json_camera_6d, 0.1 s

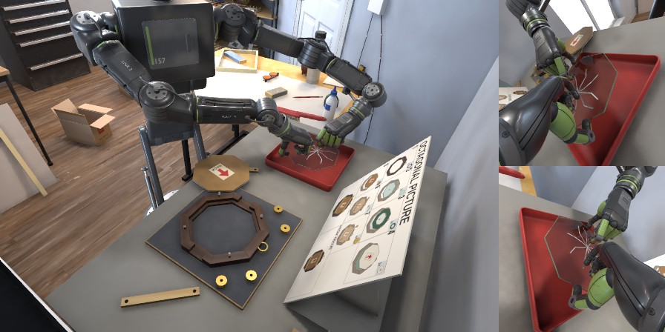R 155 -35 973, 5 75 66, 97 -21 16, 26, tips 19 18 106, 16 75 108, 6 44 74, -10 41 66, -21 39 59. L 275 -64 1011, -13 79 60, 90 -17 41, 28, tips 18 -17 107, 16 -76 108, 6 -44 74, -10 -40 66, -22 -39 60. Base. Camera 632, 4 -77 -64
{"right": {"position": [0.155, -0.035, 0.973], "rotation": [-0.255, -0.625, 0.738, 0.966, -0.205, 0.159], "gripper": 0.026, "thumb": [0.019, 0.018, 0.106], "index": [0.016, 0.075, 0.108], "middle": [0.006, 0.044, 0.074], "ring": [-0.010, 0.041, 0.066], "little": [-0.021, 0.039, 0.059]}, "left": {"position": [0.275, -0.064, 1.011], "rotation": [-0.424, -0.588, 0.689, 0.897, -0.168, 0.409], "gripper": 0.028, "thumb": [0.018, -0.017, 0.107], "index": [0.016, -0.076, 0.108], "middle": [0.006, -0.044, 0.074], "ring": [-0.010, -0.040, 0.066], "little": [-0.022, -0.039, 0.060]}, "base": [0.000, 0.000, 0.000]}

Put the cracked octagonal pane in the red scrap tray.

{"right": {"position": [0.160, -0.040, 0.974], "rotation": [-0.252, -0.627, 0.737, 0.966, -0.209, 0.152], "gripper": 0.012, "thumb": [0.018, 0.022, 0.103], "index": [0.016, 0.076, 0.108], "middle": [0.006, 0.044, 0.075], "ring": [-0.010, 0.041, 0.067], "little": [-0.021, 0.039, 0.059]}, "left": {"position": [0.270, -0.063, 1.008], "rotation": [-0.421, -0.589, 0.690, 0.898, -0.161, 0.411], "gripper": 0.012, "thumb": [0.018, -0.021, 0.104], "index": [0.016, -0.076, 0.108], "middle": [0.006, -0.044, 0.074], "ring": [-0.010, -0.040, 0.066], "little": [-0.021, -0.039, 0.059]}, "base": [0.000, 0.000, 0.000]}
